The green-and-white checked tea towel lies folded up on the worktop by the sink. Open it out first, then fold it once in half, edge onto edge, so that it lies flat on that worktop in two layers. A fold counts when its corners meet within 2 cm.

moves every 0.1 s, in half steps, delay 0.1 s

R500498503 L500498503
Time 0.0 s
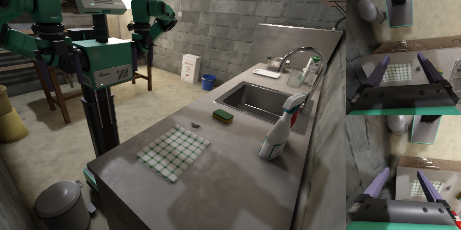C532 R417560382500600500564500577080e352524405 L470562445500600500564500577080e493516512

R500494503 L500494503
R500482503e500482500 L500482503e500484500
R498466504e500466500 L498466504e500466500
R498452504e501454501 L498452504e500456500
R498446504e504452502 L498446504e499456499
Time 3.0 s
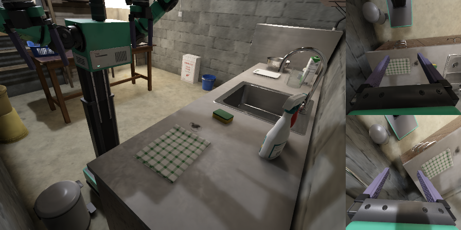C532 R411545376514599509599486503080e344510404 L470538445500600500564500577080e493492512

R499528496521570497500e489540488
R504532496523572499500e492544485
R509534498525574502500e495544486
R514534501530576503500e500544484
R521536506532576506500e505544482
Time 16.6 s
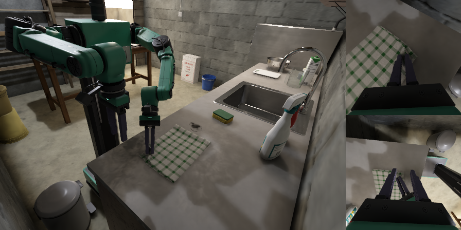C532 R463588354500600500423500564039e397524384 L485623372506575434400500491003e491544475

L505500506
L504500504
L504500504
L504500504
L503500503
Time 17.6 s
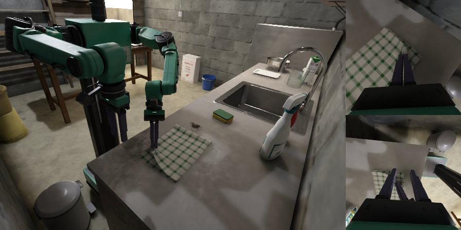C532 R463588354500600500423500564039e397524384 L490612375506574433402493483003e496537479

L509460513
L502484506500498503500
hold
hold
hold
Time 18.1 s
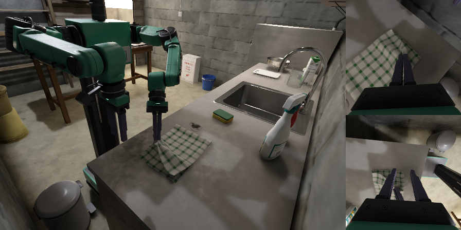C532 R463588354500600500423500564039e397524384 L491609376505574433402490481003e498534481

hold
hold
R507498502 L513476512507490507500
R513500499 L526454520513478518500
R517500501499498501500 L532444525514474522500
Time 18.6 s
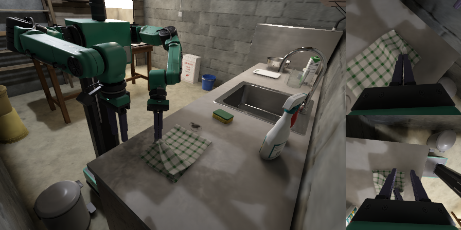C532 R465588354500600500423500564039e398524384 L495603378506579439406484471003e499532483

R518502503 L532446530517474522500
R518502503500498500500 L532448533517472522500
R514504504500498500500 L530452534516472521500
R514504507 L529458536514470519500
R512504508499498499500 L529462539516470518500
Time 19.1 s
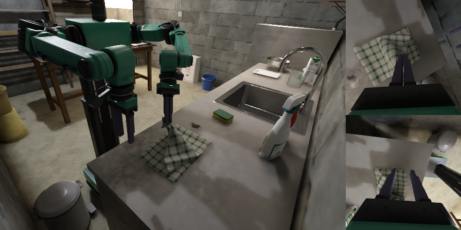C532 R469590354499600500422499563039e404525386 L503591386504588452421473445003e501526487

R511504512 L528468544516470518500
R508506512 L530472546516468515500
R508508515 L529476551516468515500
R509510516 L528478556516468512500
R509512519 L527480561516468512500
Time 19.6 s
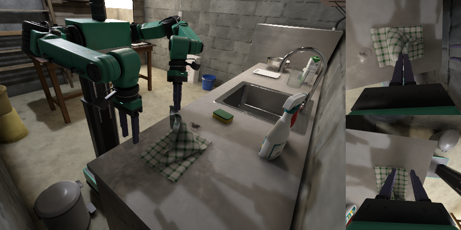C532 R472592356500600500422500562039e406526386 L511585398503594465442473423003e502521491

R509512519 L527480564516468512500e503478519
R509512519 L524482567518468511500
R507514520 L523482568518466511500
R507516520 L521484569516466510500
R509518519 L518488569515466508500
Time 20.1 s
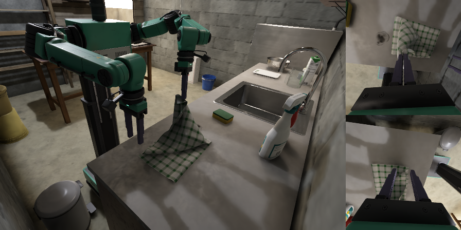C532 R475597361500600499422500562039e407528386 L518580416502598481474482405003e504515498

R510518520 L516490566514464509500
R509518519 L514494565512464508500
R509518519 L513498560511464506500
R507520517 L509500556510464505500
R506522516 L507504553510462505500
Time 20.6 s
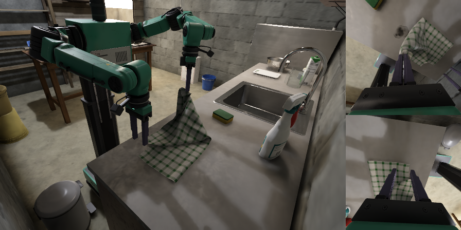C532 R477602365500600499422500562039e409530387 L522579430501600490505490401003e506512507

R508524515 L504508553510462505500
R508524515 L501512552508462503500e508506527
R508526515 L500516551507462502500e510512529
R506526516 L498520549505462503500e507510529
R508526515 L496520549505464503500
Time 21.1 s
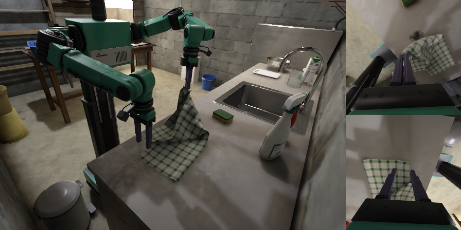C532 R480609369500600500422500562039e412533388 L523583444500600497540497408003e507513516

R506528513 L493522546506464500500
R505526512 L492522539506466500500e507518523
R501514507 L494514524503480500500
R498504504
hold
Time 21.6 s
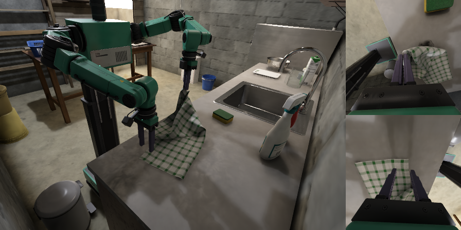C532 R482614371500600499422500562039e414535389 L522588451500600499559500419003e508516522

hold
hold
L497498503
R499496501
R497496500 L499498501500498500500
L499498501
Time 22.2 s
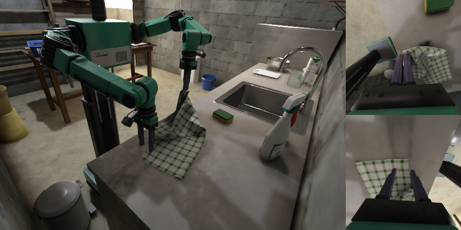C532 R481614371500600499422500562039e414535389 L522587451500600500559500419003e508516522

hold
hold
R510512494500488500500
R522526486500476500500
R520536490500478500500
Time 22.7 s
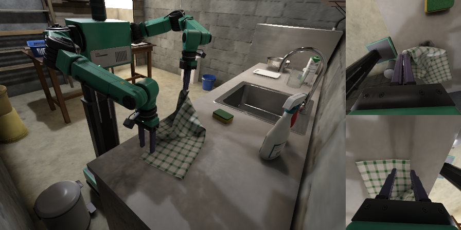C532 R484617369500600500417500556039e417538391 L521587451500600500560500420003e508516522

R512538495500486500500
R504536499
R499528501
R496514501
R496504501499500499500
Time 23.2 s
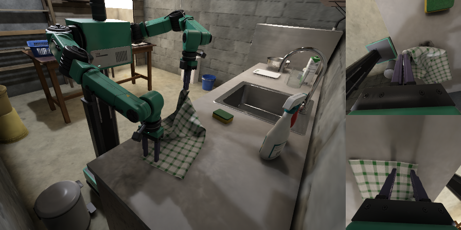C532 R486624368500600500414500550039e421544394 L521587452500600500560500420003e508516522

hold
hold
hold
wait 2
R497502500500500500497
R500500500500500500492
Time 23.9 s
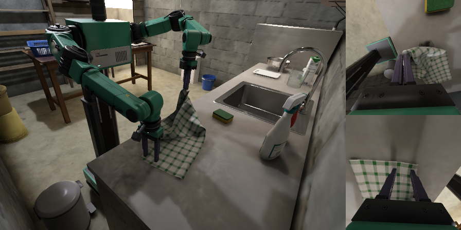C532 R486625368500600500414500550039e422544394 L522587452500600500560500420003e508516522

R500500500
R500500500500500500496
R501500499
R501500499500500500495
R501500499
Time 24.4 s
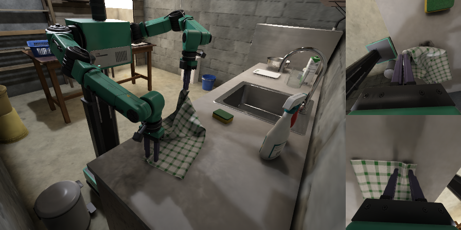C532 R487625367499600500413500550023e423545396 L522587451500600500560500420003e508516522

R500500500499500499496
R500500500
R500500500
hold
hold
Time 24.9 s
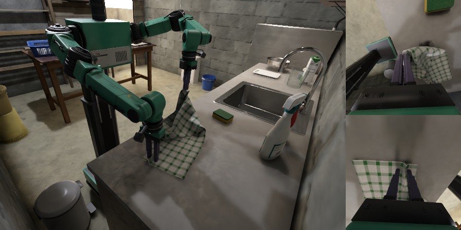C532 R488624367500600499413500550020e424545397 L522587451500600500560500420003e508516522

hold
R497500500500500500496
R500500500500500500490
R501500499500500500496
hold
R499500501
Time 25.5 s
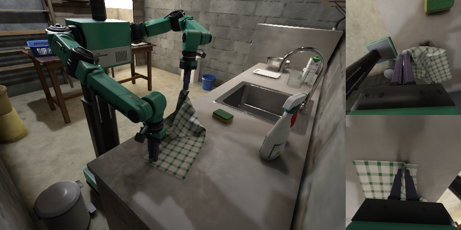C532 R488625366500600500413500550011e426546398 L522587452500600500560500420003e508516522

hold
hold
hold
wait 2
R497494503
R499490501500500500494
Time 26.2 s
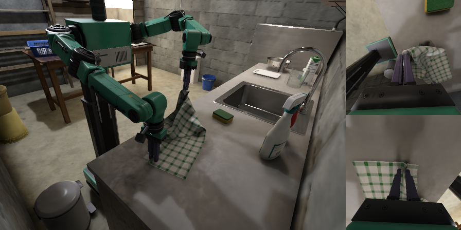C532 R489624366500600499413500550012e426546398 L522587451500600500560500420003e508516522

R497492500500500500494
R499494501500500500489
hold
R497494505500500497500
R505474514502494493500
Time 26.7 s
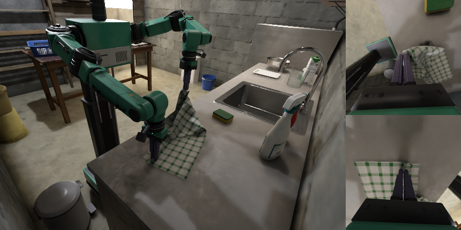C532 R489623366500600500413500550002e426546399 L522587451500600500560500420003e508516522

R514450525504488489500
R517440531505486488500
R514446528505488488500
R507468517503492492500
R501488507
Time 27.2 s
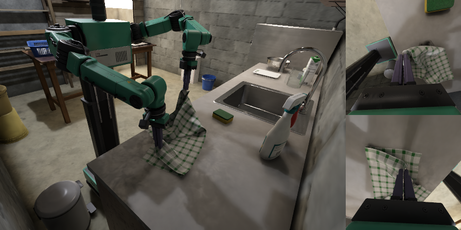C532 R494611372510599503409508541002e420538393 L522587452500600500560500420003e508516522

hold
hold
hold
hold
R494498502
hold
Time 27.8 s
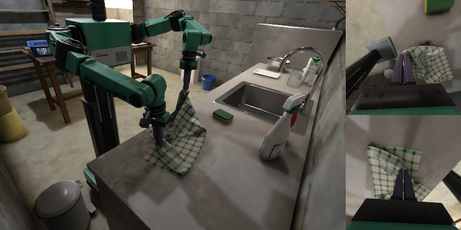C532 R494611372510599503409507541002e420538392 L522587451500600500560500420003e508516522

hold
R497500503
hold
hold
hold
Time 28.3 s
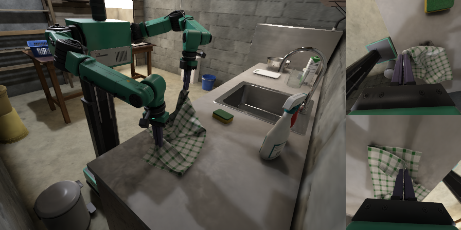C532 R493612372510599503409507541002e420538392 L522587451500600500560500420003e508516522

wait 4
R517500525502494493500
R535504552504490489500
R550508571504486486500
R555508577504482483500
R550506568505484485500
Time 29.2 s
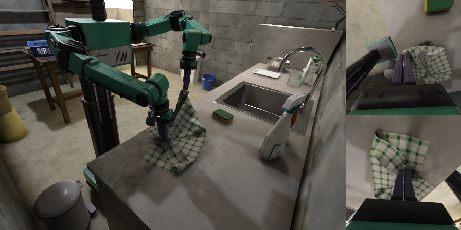C532 R502613383517598507407514534002e423540395 L522587451500600500560500420003e508516522

R536504553505488488538
R518500529
hold
hold
R493494498499498499500
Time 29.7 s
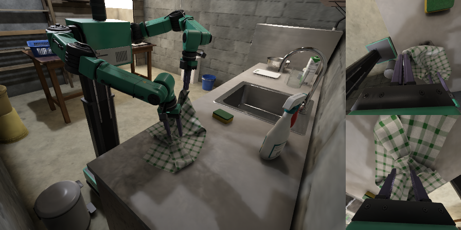C532 R509614392523597510406519527040e425541396 L522587451500600500560500420003e508516522

R484476490490492501500
R474456480480484504500
R465450475473480505500
R461456474471480507500e482448489
R458466471470478508500e482452492
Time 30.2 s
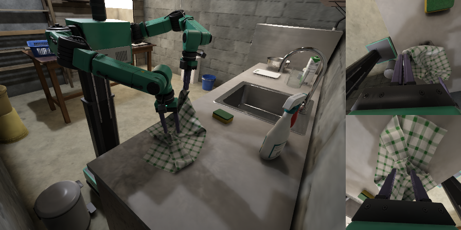C532 R503606387520598498403520513040e420531392 L522587451500600500560500420003e508516522

R458474471471478510500e481464493
R457488469473478508500
R455498468471478507500
R452508467471478507500
R451518466470480508500
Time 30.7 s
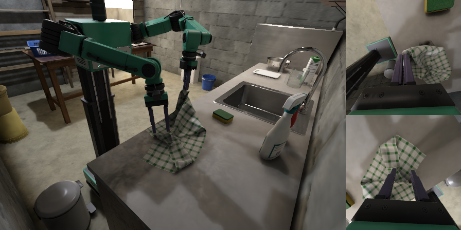C532 R492602379517595475402514488040e412524389 L522587451500600500560500420003e508516522

R448532466470480508500
R450540467471478507500
R452542470477482507500e482514489
R462538475481486506500e486520491
R475524487487492503500
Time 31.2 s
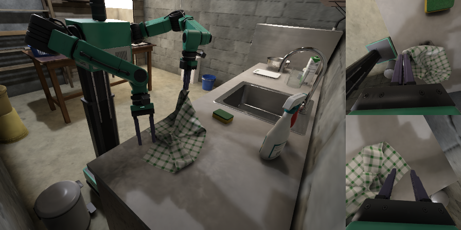C532 R480612370517588456405502468040e407525387 L522587451500600500560500420003e508516522

hold
R499498501
hold
R501500501
R513512494
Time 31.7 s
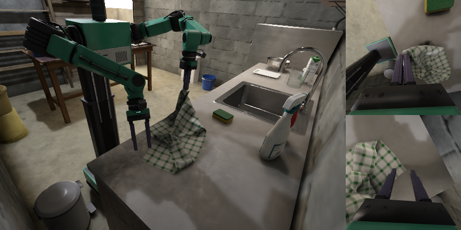C532 R479614369517586452406500466040e407525387 L522587451500600500560500420003e508516522

R526526487
R523534490
R513532497
R503528500
R499524501
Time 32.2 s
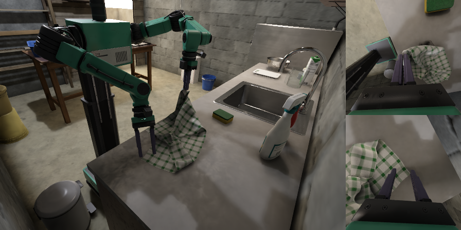C532 R483622367517586453406500466040e413531389 L522588451500600500560500420003e508516522

R497514503
hold
hold
hold
hold
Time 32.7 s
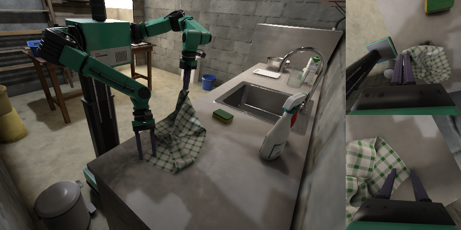C532 R483624367517586452406500466040e413532389 L522587452500600500560500420003e508516522

R499502501501500499495
R501504501501500499490
R503504503500500500490
R503504503501500501490
R503504503
R503504503501500499497
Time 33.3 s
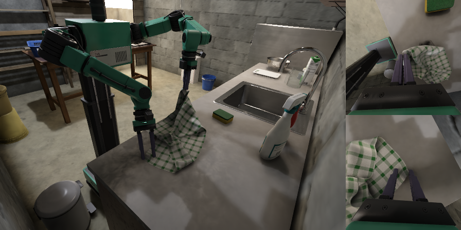C532 R484624367517586452406500466026e414532389 L522587452500600500560500420003e508516522

R503504503
R503504503501500499497
hold
R503504503500500500495
R503504503
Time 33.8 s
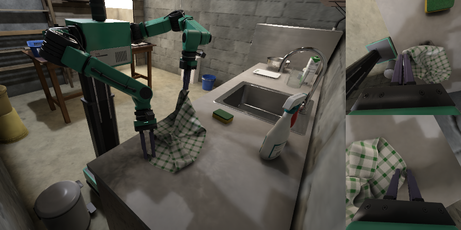C532 R485624368517586452406500466016e415532390 L521587452500600500560500420003e508516522

R503504503501500501496
R503504503
R503504503501498499497
hold
R500504503500500500497
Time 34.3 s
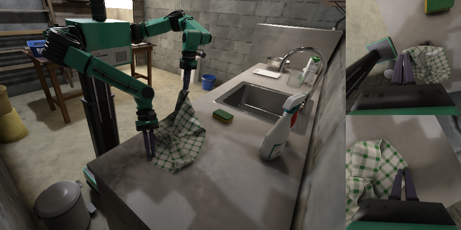C532 R486624368518586452406500466008e416533390 L521587452500600500560500420003e508516522

R503504503
R503504503
R503504503
R503504503
hold
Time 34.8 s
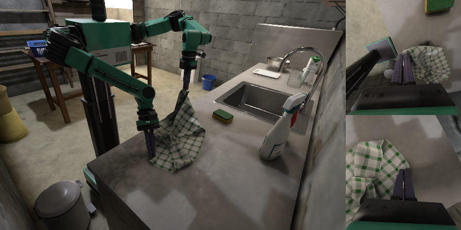C532 R487624368517586452406500466002e417533391 L521587452500600500560500420003e508516522

R500498503
R496472501
R490444498
R486432499
R484436500
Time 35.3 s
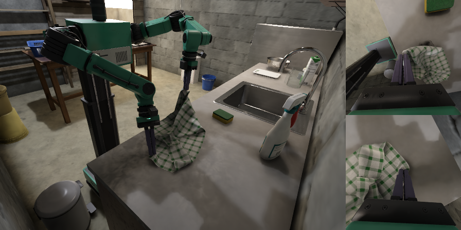C532 R487617368517586452406500466002e413528389 L522588451499600500560500420003e508516522

R489460499
hold
hold
hold
hold
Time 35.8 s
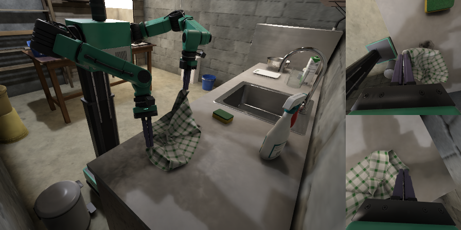C532 R485610368517586452406500466002e411526388 L522587451500600500560500420003e508516522

hold
hold
hold
hold
hold
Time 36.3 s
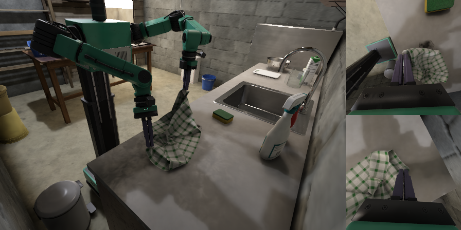C532 R485610368517586452406500466002e411526388 L522587451500600500560500420003e508516522

R494494500507514496500 L497498500500498500500
R492488499515526492500 L496498498499494499500
R487486498517532493500 L495496497497492497500
R487484498517532493500 L493496498497492497500
R486482499517532493500 L494496500497492497500
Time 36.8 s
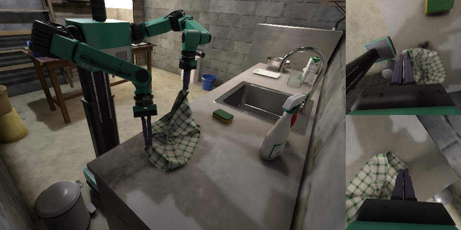C532 R483607368512591461401509490002e409526387 L521587451501600498564498423003e508515522

R486482499516532491500 L494494500499492499500
R483480499515532492500 L494492500499492499500
R483476499516532491500e486490496 L494492500497492497500
R482472500516532491500e483488496 L496492501496492496500
R480470502516532491500e479494494 L493490501497492497500
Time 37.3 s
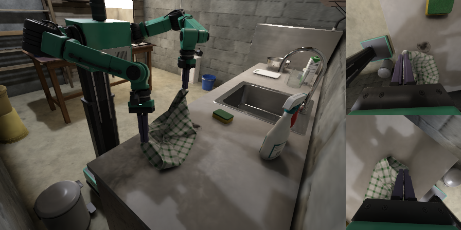C532 R479601367509595472404516521002e404524386 L520585450504600496569494428003e508514524

R479466503516532491500 L493488501497494497500
R476462500516532491500 L493486501496494496500
R472458501515532490500 L494482502495492494500
R467452502515532490500 L493478504495492494500
R460438503515530490500 L490474506495492494500
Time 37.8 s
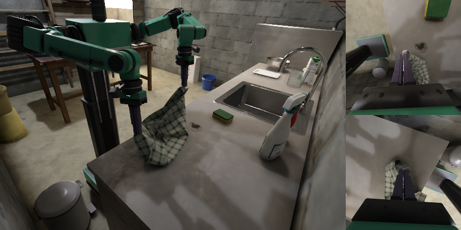C532 R472590367512598482416519551002e395522384 L519581450509599492574488433003e507513526

R454426503513528491500 L490468509493492493500
R448416501510522494500 L490460509492494491500
R442410501507512496500 L490454509492498491500
R442406498502504496500 L491440514492500491500
R445406498495502494500 L495426518491500490500
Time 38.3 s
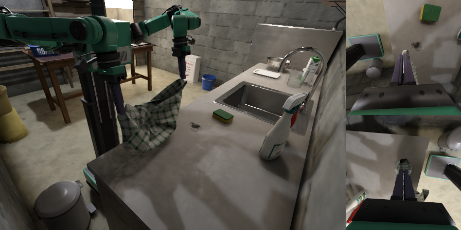C532 R460570367516598487425521563002e379519384 L517571453516598486575479437003e505510533

R443406499491500492500 L494414521491500490500
R443406502491500492500 L493408522494500490500e481478527
R442408504492500491500 L490404525494500490500e479476524
R442410506492500491500 L488402526492500491500
R438414515491498492500 L484406530493500493500
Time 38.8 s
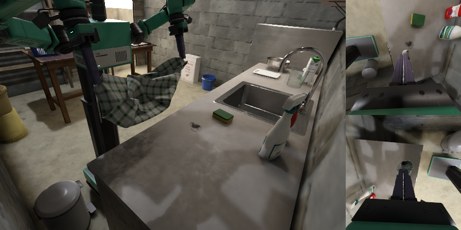C532 R445546367525595479428532562002e365518388 L515546458525594478572467439003e500506542

R435418523492498494500 L477412534496500493500
R431430540495500497500 L462428542
R429446552 L449446548499498499500
R437466550 L446466548
R451480541500500500500 L454482541
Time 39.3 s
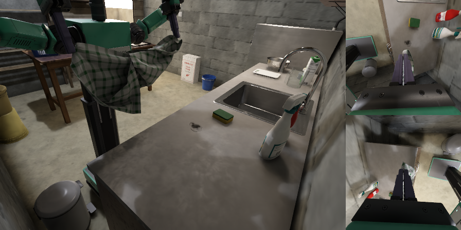C532 R426529378529593475430538560002e356521391 L503529470529593475571462441003e496504548

R473490524 L473494524
L491498508
hold
hold
hold
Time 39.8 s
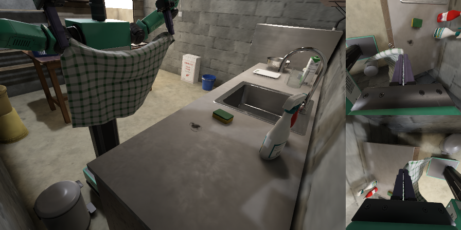C532 R425529380529593476429538560002e355522391 L501528471528593476571463441003e495505550

R496498504
L494498505
R497498505 L494500502
R498498504
hold
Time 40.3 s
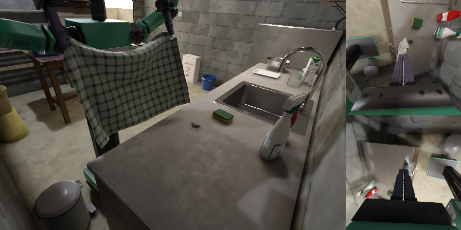C532 R424529380529593476429538560002e355522391 L501528472529593476571463441003e495505550

hold
hold
L498498504
hold
hold
